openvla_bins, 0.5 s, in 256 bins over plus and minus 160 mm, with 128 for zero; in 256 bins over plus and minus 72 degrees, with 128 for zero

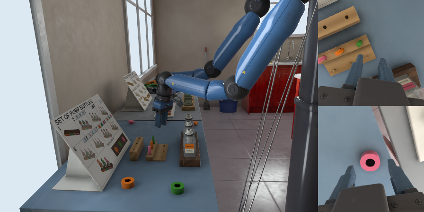R 24 52 1517, 4 97 26, 36 -25 90, 66. L 9 86 1165, -10 92 38, 63 -23 74, 32. Base. Camera 499, -5 -97 -26

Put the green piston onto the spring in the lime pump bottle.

128 128 128 128 128 128 180 102 146 124 128 124 127 87 128 128 128
